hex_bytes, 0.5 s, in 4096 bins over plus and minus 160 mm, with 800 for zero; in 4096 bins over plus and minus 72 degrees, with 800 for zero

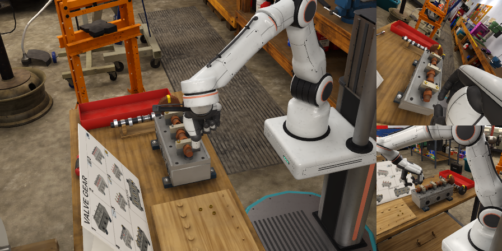R -18 776 1041, 0 100 -1, 1 1 100, 2, tips 24 49 155, 25 84 157, 9 61 105, -14 57 94, -31 55 85. Base. Camera 958, -3 56 83, 100 5 0

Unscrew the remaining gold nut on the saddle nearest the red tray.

A8DCD37FC80B804E2CFCA800800800800800800800800800800800800800800800800800800
